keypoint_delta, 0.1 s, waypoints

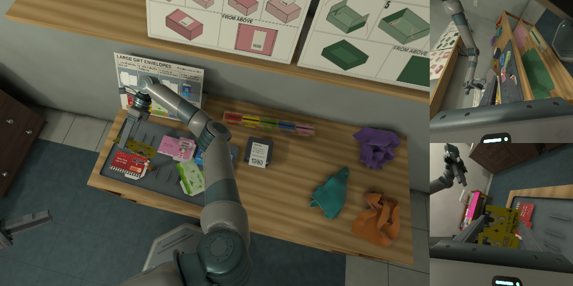R -365 940 366, -44 59 -68, 2 76 65, 94. L -587 886 55, 87 31 37, -11 87 -48, 24. Base. Camera 1131, 1 93 36, 100 -1 0

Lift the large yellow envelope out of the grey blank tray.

R530491450521323521439353399 L555523518529418490491450518 B500500500
